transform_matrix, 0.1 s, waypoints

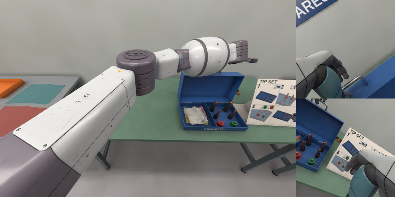R 464 -705 212, 0 0 -100, 98 -17 0, 90, tips 21 3 153, 30 113 155, 5 113 154. L 859 -422 287, 34 -5 -94, -93 13 -35, 38, tips 21 -29 154, 30 -87 155, 6 -88 154. Base. Head 0 44. Camera 198 0 646, 72 0 -69, 0 -100 0
right matrix: 0.175 0.985 0.001 0.464 0.985 -0.175 0.001 -0.705 0.001 0.000 -1.000 0.212; gripper: 0.090; thumb: 0.021 0.003 0.153; index: 0.030 0.113 0.155; middle: 0.005 0.113 0.154
left matrix: -0.143 -0.928 0.344 0.859 -0.990 0.133 -0.053 -0.422 0.003 -0.348 -0.937 0.287; gripper: 0.038; thumb: 0.021 -0.029 0.154; index: 0.030 -0.087 0.155; middle: 0.006 -0.088 0.154
base: 0.000 0.000 0.000
head: 0.000 0.767

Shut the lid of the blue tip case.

right matrix: 0.161 0.987 0.000 0.464 0.987 -0.161 -0.004 -0.706 -0.004 0.001 -1.000 0.212; middle: 0.005 0.114 0.154
left matrix: -0.155 -0.927 0.340 0.860 -0.988 0.144 -0.055 -0.422 0.002 -0.345 -0.939 0.286; gripper: 0.039
head: -0.011 0.766
